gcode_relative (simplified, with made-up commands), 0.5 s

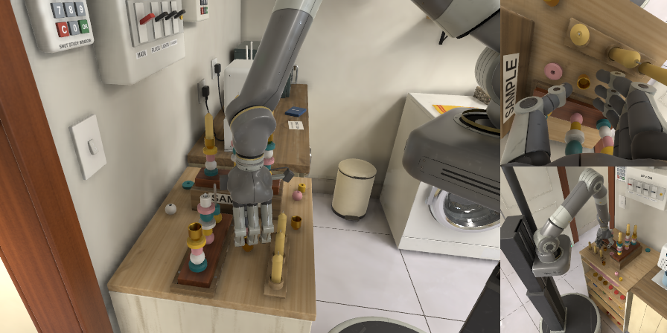R 393 335 68, 0 0 -100, -86 51 0, 40, tips 0 -33 176, 30 30 178, 0 31 178, -30 31 178. Base. Camera -44 728 564, 65 -59 -48, -66 -75 2

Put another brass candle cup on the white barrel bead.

G91 G1 X0.3 Y0.0 Z-9.0 A0.0 B0.0 C0.0 S38.3
M100 (thumb) 0.0 1.4 -0.3
M100 (index) 0.0 -1.3 -0.1
M100 (middle) 0.0 -1.5 0.2
M100 (ring) 0.0 -1.1 0.0
